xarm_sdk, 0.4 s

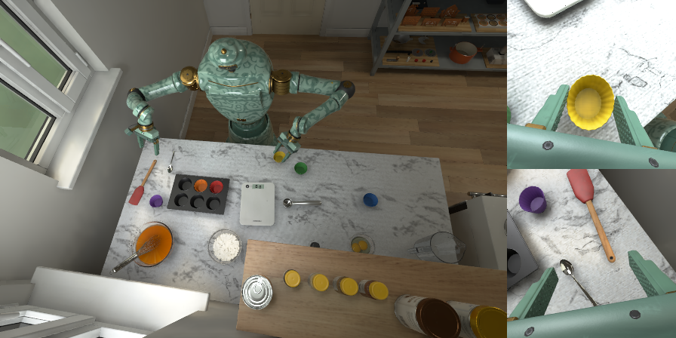R 516 -392 1013, 47 -17 -86, -36 -93 -1, 91. L 444 261 900, 42 -44 -79, -72 -70 1, 57. Base. Camera 1008 290 2055, -38 -12 -92, -12 99 -8
right.set_servo_cartesian([516.4, -391.9, 1013.3, -179.2, -30.1, -21.5])
right.set_gripper_position(703)
left.set_servo_cartesian([444.1, 261.0, 899.8, 179.6, -37.7, -45.5])
left.set_gripper_position(439)
base.move(0.0, 0.0, 0.0)

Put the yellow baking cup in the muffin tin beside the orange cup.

right.set_servo_cartesian([516.5, -392.0, 1013.3, -179.2, -30.1, -21.5])
left.set_servo_cartesian([477.8, 205.4, 951.1, 179.5, -37.7, -45.0])
left.set_gripper_position(427)
base.move(0.0, -0.1, 0.0)
